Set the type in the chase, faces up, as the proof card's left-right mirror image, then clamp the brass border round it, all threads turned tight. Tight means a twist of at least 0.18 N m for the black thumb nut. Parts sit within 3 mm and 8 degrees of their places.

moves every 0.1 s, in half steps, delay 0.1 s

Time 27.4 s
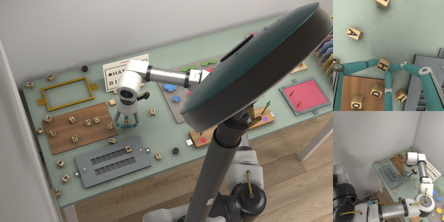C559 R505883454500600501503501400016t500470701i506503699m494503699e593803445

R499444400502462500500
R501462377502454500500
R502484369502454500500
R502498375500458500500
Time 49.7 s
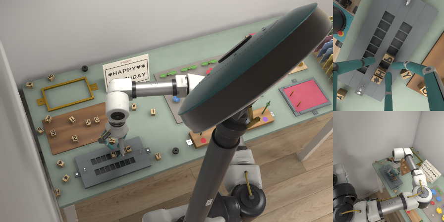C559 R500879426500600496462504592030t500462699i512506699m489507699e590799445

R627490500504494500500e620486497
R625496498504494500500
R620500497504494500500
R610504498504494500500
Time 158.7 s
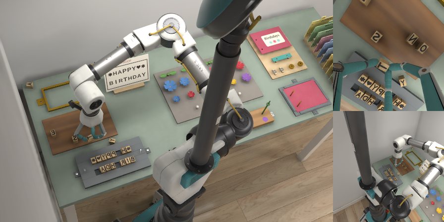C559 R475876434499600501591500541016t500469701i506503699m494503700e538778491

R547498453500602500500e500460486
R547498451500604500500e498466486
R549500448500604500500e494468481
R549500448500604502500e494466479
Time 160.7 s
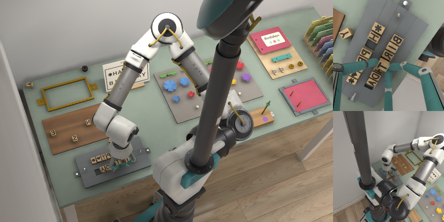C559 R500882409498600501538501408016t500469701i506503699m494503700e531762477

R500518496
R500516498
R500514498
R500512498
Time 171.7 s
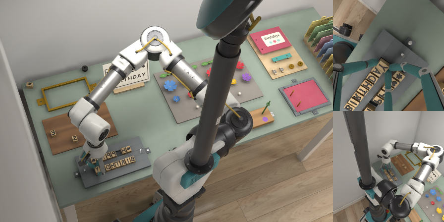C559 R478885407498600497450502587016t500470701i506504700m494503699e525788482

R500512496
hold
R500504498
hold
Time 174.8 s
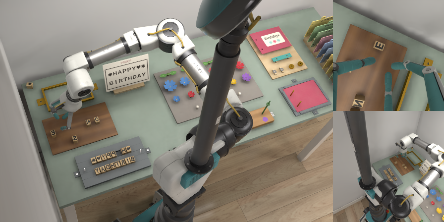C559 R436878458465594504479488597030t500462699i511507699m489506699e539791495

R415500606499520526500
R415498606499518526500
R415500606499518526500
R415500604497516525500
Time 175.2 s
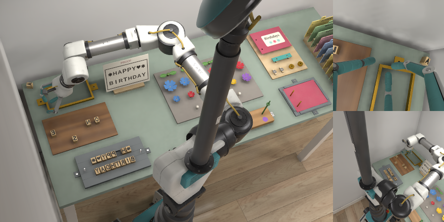C559 R422878476453588508491487599030t500462699i511507699m489506699e540797496

R415502604496514523500
R417502602498512520500
R422506595498510518500
R438512575500508514500
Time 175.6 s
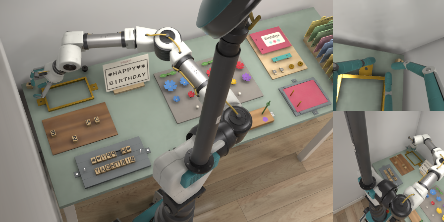C559 R408879494444582509500489599030t500462699i511507699m489506699e536805494

R456518553
R475514529501504506500
R489508511
hold
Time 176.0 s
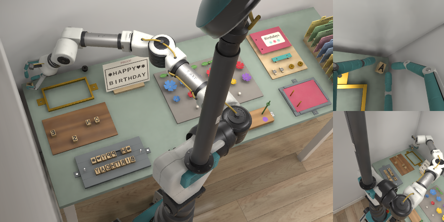C559 R402881501441580510503489599030t500462699i511507699m489506699e533810492

hold
hold
Rt500504500i497498500m502499501
hold
Rt500504500i497498500m503499500
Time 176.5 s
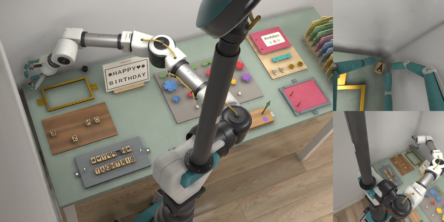C559 R402881501441580511503489599026t500464699i510506699m489506700e533810492

Rt500504500m503499500
hold
hold
hold
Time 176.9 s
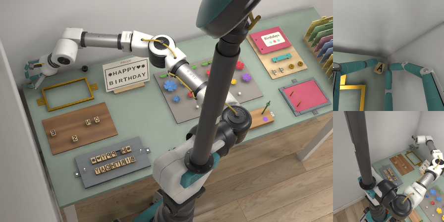C559 R402881501441580511503489599019t500469699i508505699m493504700e533810492

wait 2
R500512498
R500524498
R502534498500502498500
R502534498
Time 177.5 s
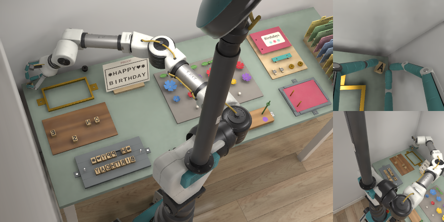C559 R402884501441580511503489599019t500469699i508505699m493504700e533812491

R502526498
R500518498
R500510498
hold
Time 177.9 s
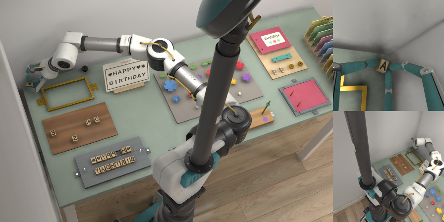C559 R402888502442580511504489599019t500469699i508505699m493504700e532814491

hold
hold
Rt500503501i498499500m502499500
Rt500502501
Rt500502501
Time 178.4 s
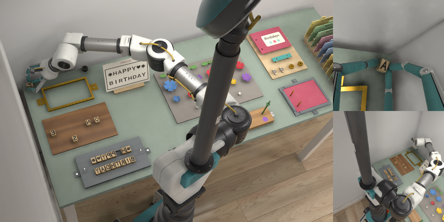C559 R402889502442580511504489599016t500471700i506504699m494504700e532814491

Rt500502501
Rt500502501
Rt500503500
Rt500504500
Rt500504500
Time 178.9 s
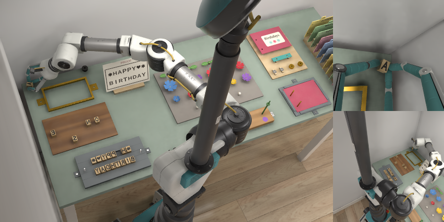C559 R402889502442580511504489599014t500474701i506504699m494504700e532814491

Rt500504500
Rt500505499i499498500m500499499
Ri498497500m500498499
Rm500497499
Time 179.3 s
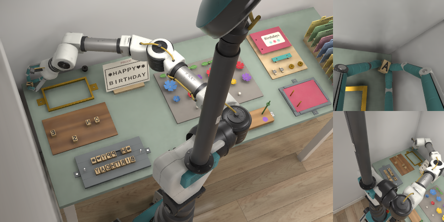C559 R402889502442580511504489599012t500477701i506504700m494504700e532814491

Ri498496499m501496499
hold
R503484494i499496499m502496499
R509460489
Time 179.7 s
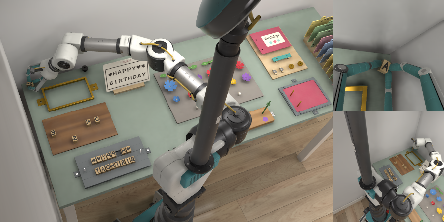C559 R402889502442580511504489599012t500476701i505503700m494503700e533814491

R529442473500504500500
R559442449500508500500e546432537
R586456426500512500500e557420542
R603474410500514500500
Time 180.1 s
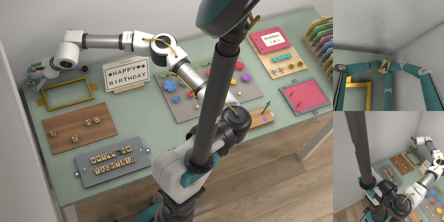C559 R407881497441580513506489599012t500476701i506503700m494503699e539804496

R610486405498514498500
R610494403498516498500
R610498403498516498500
R610500403498516498500
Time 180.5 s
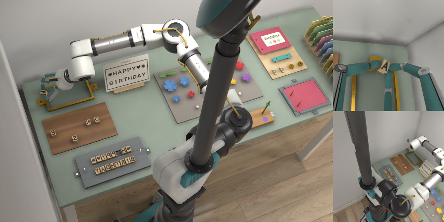C559 R425879482442580517515489598012t500476701i506503700m494503699e547793500

R607502408498516498500
R599504415498514498500
R579512431e508486501
R551522454
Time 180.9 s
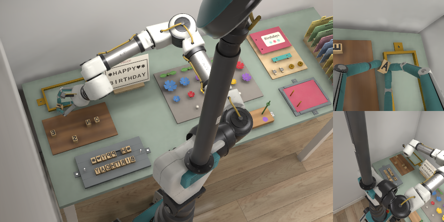C559 R442879468444580521523490597012t500476701i506503700m494503699e550789501

R527524475
R511520487500502498500
hold
hold
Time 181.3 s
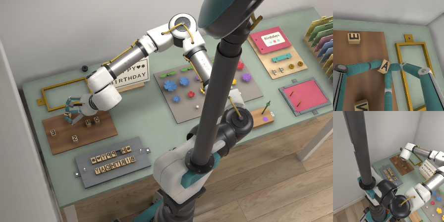C559 R447883464445580522524490597012t500476701i506503700m494503699e549790501

hold
hold
R498506498498494502500
R498514498497490506500
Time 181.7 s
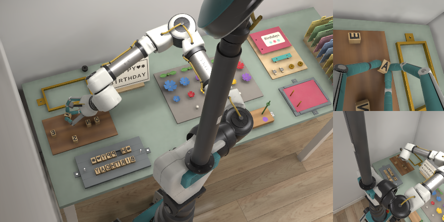C559 R447883463445581521524491597012t500476701i506503700m494503699e549790501

R500520498497490506500
R500520498496494504500
R500514496
R498510498
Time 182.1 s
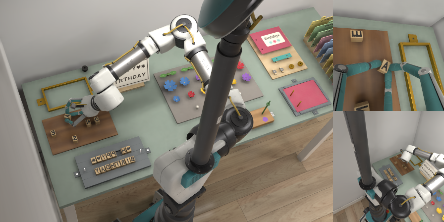C559 R446886463442579517520493598012t500476701i506503700m494503699e552793502

R500506498
hold
hold
hold
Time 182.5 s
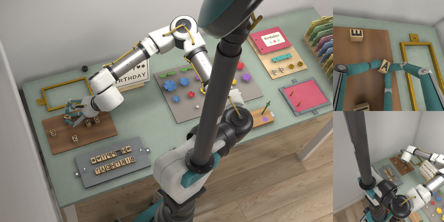C559 R446887463442579517520493598012t500476701i506503700m494503699e552794502

Rt500497500i500500501m500500501
Rt500498499i500500501m500500501
Rt500498499i500500499m500500499
Rt500497500m500500499
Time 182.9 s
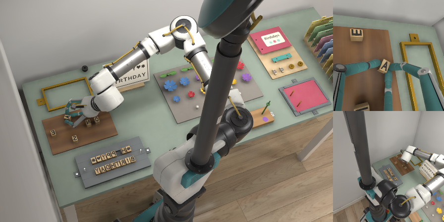C559 R446887463442579517520493598014t500474701i506503700m494503700e552794502

Rt500495500i500500499
hold
Rt500497499i501501500m499501500
Rt500499499
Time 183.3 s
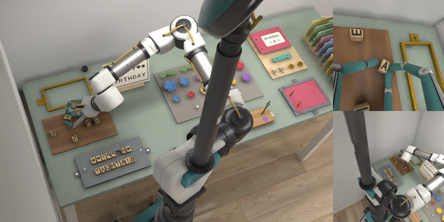C559 R446887463442579517520493598018t500468700i506503700m493503699e552794502

Ri501501500
Rt500501500
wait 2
R500482496498504498500
R500468496492510497500
R498460498479528492500
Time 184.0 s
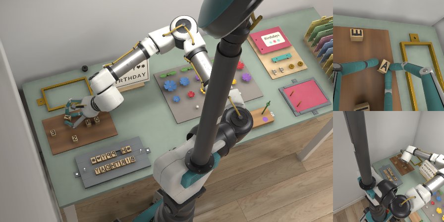C559 R446886463442580517521494598019t500469700i507504700m493504699e552793502

R496462498464546486500
R494468499456562481500
R492472497451570479500
R494474497453576477500e472506487
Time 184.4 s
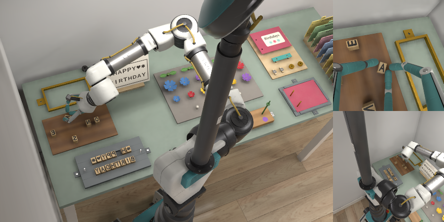C559 R446881464452587515545510589019t500469700i507504700m493504699e550793501

R494476497457578477500
R494476497461580474500
R495478494465582474500
R497480492469584473500
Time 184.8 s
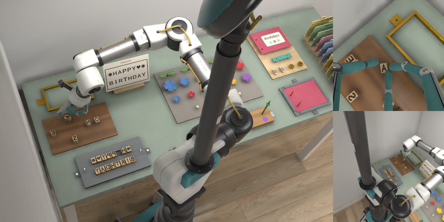C559 R446878463470595509580520557019t500469700i507504700m493504699e544794498

R499482490473584473500
R500488486477584470500
R500496484481582470500
R500510486487568475500
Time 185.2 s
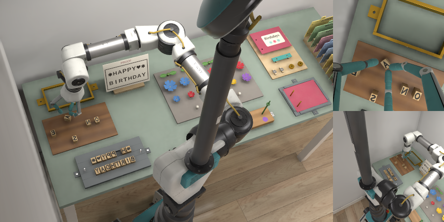C559 R448876461489599503599511510019t500469700i507504700m493504699e536795493

R501518490494548481500
R501516494497528490500
R502508498
hold
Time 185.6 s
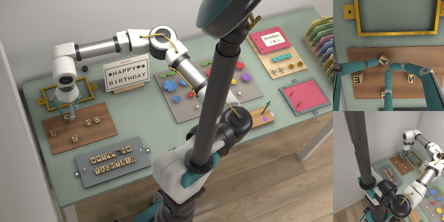C559 R448879460500600500599500483019t500469700i507504700m493504699e532797490

hold
hold
Rt500496500i503502500m497502500
hold
Rt500496500i503502500m497502500
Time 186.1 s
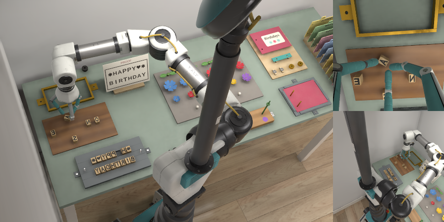C559 R449879460500600500598500482023t500467700i509505700m491505699e532797490

Rt500496500i502501500
hold
hold
hold
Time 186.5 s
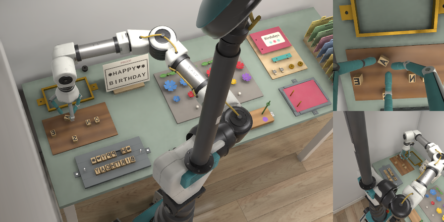C559 R449879460500600500598500482030t500462700i511507700m489506699e532797490

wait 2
R500512498
R500526498502498498500
R500534498
R500534498
R500526498500500500500
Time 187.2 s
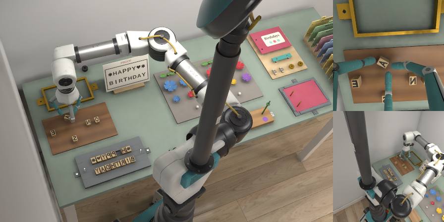C559 R448883460501600500599500483030t500462700i511507700m489506699e531799490

R502520498
hold
hold
R500500498
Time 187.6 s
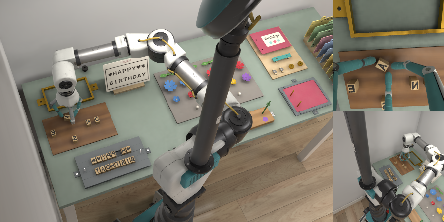C559 R449886460500600500598500483030t500462700i511507700m489506699e531800490

hold
hold
Rt500503501i497498501m503499501
hold
Rt500504500i497498500m503498500
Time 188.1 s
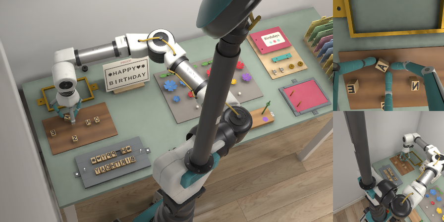C559 R449886460500600500598500483025t500464701i509505701m491506700e531801490

Rt500505500i496498499m503498499
Rt500505500m503498499
Rt500504500
Rt500505500
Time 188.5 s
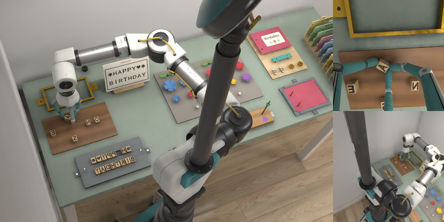C559 R449886460500600500598500483017t500470701i506504700m494504700e531801490

Ri499498500
Ri498497499m502498500
Rt500504499i498496498m503496499
Ri498495498
Ri498495498m502495498
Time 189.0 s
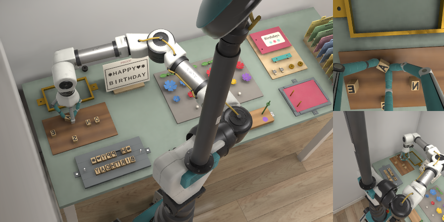C559 R449886460500600500598500483016t500470701i506503700m495504700e531800490

hold
hold
R503474494500504500500
R513450487500508500500
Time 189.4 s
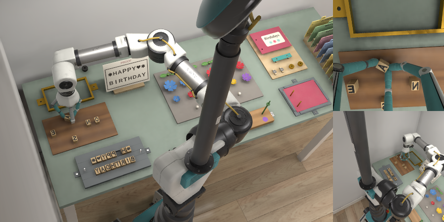C559 R449886460500600500598500482016t500469701i506503699m494503699e531800490

R539438468500520500500
R569444446500534500500e535454522
R591462430502548500500e541458526
R604476422502556500500e539466524
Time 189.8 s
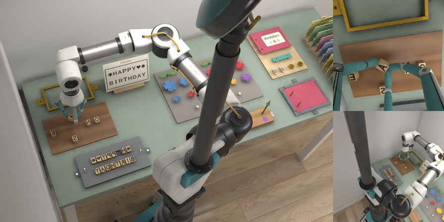C559 R457877454500600500594500467016t500469701i506503699m494503699e536793493

R608488420502564500500e537476522
R608494418500568500500e532478519
R608498418500570500500e528478515
R609498415500568498500e521476510
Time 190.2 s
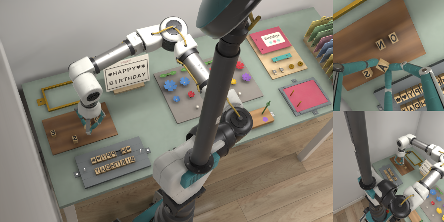C559 R475876441499600502576502436016t500469701i506503699m494502699e542788496

R610498417500566498500e515478504
R608500418500562500500e508476499
R600504425500552500500
R587508434500540500500
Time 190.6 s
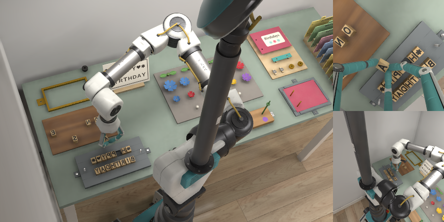C559 R492876428499600502550503413016t500469701i506503699m494502699e543784496

R561518453498526498500
R535524472
R515522486
hold
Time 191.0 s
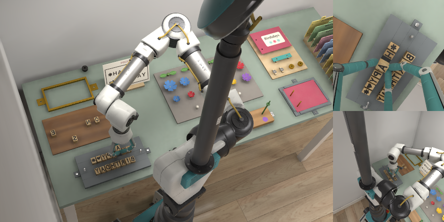C559 R500879422500600502540502408016t500469701i506503699m494502699e542785495

hold
hold
hold
R500508498502500502500
R502518498504500504500
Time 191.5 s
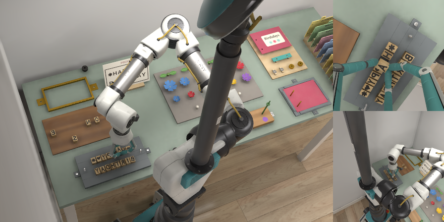C559 R500880421500600501540501408016t500469701i506503699m494502699e542785495

R502522498504500504500
R500522498
R500518498
R500516498
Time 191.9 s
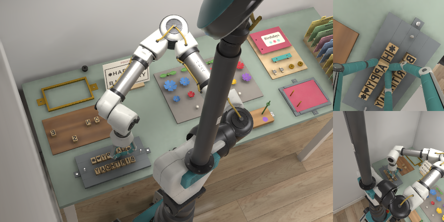C559 R500883422498600503539504408016t500469701i506503699m494502699e540787495

R500514498
R500512498
R500508498
hold
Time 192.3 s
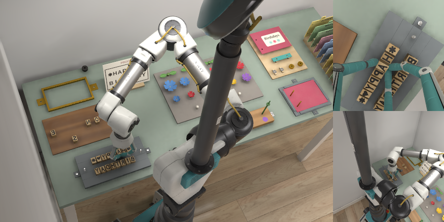C559 R500886422498600503539504408016t500469701i506503699m494503699e540788495

hold
hold
Rt500495500i502501499m498501499
hold
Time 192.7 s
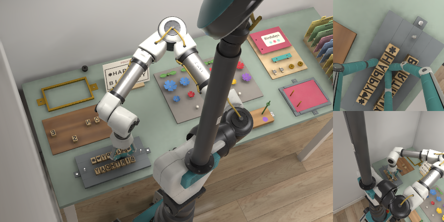C559 R500886422498600503539504408017t500468701i506503699m494503699e540788495

Rt500495500i502501499m498501499
Rt500496500i504503501m496502501
Rt500497499i504503501m496503501
hold
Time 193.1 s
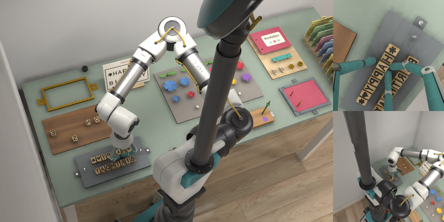C559 R500886422498600503539504408028t500462701i511506699m490505699e540788495

hold
hold
Rt500501500
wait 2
R500484496
R500470496
R500456498
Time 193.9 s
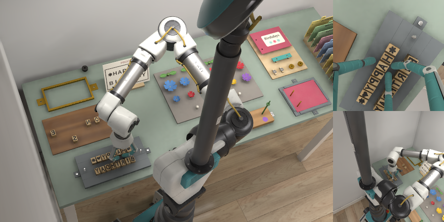C559 R500885422498600503539504408030t500462700i512506699m489506699e540787495

R502452498
R500464498
hold
R500492496
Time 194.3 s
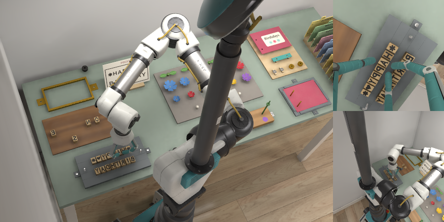C559 R500879422498600503539504408030t500462700i512506699m489506699e542784495

hold
hold
R477498525t500507499i515509500m484509500
R452498554t500501499i520512500m479512500
R425500585t500493500i521512500m479512500e533510523
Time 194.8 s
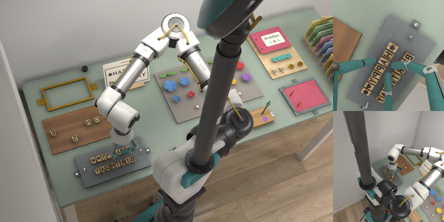C559 R499878423498600503540504408041t500466699i520512699m480512699e543784496

R410500600t500486500i517510500m483510500
R403500607500500500500t500484500i515509500m485509500
R399498610498500500500t500484500i515509500m485509500
R400500612t500484500i515509500m485508500
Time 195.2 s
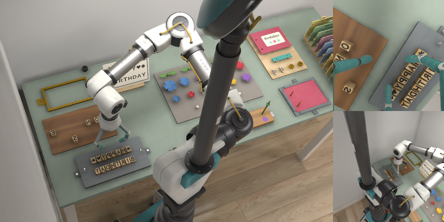C559 R484878440499600503540503408089t500448699i544525699m456525699e547787499

R400498612498500500500t500484500i515508500m485508500
R400500612t500484500i514508500m486508500
R399498610500500500500t500484500i514508500m486509500
R399500610t500484500i514508500m486509500
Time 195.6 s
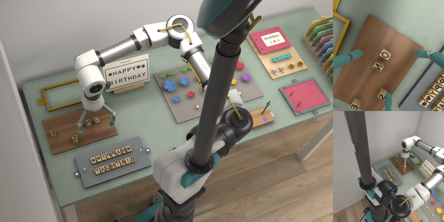C559 R468879458499600501540501408134t500426700i564537700m436536700e545791499

R401500609500500500500t500484500i514508500m486508500
R403502607t500486500i513507500m488507500
R408504601
R425510583
